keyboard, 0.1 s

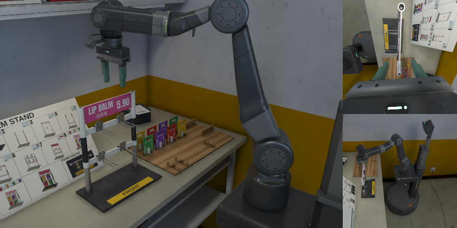R -189 318 1051, -1 100 6, -82 -4 57, 63. Base. Camera 708, 0 38 92, 100 -1 0

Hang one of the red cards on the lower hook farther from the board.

> d11 r8 w11 i2 q4 z2
